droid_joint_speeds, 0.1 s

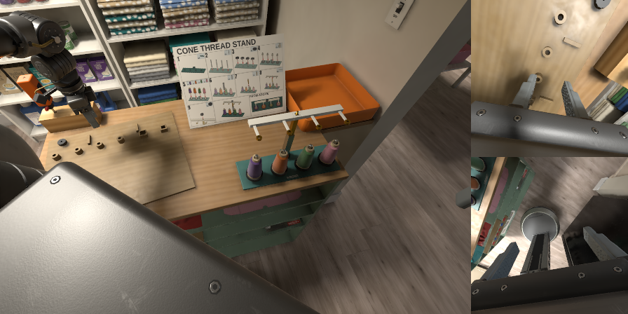R joints 142 36 -106 134 -71 41 -171, 362 -221 1269, 0 0 -100, 0 -100 0, 110. L joints 111 82 -130 70 -75 8 47, 350 729 987, -2 1 -100, 52 85 -1, 44. Torso joints 838. Base. Head 29 54. Camera 114 36 1524, 51 29 -81, 49 -87 0

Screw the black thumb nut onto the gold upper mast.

[0.00, 0.00, 0.00, 0.00, 0.00, 0.00, 0.00, 0.00, -0.55, -0.09, -0.15, -1.04, 0.43, 0.66, -0.63, 0.60, 0.000, 0.000, 0.000, 0.00, 0.00, 0.00]
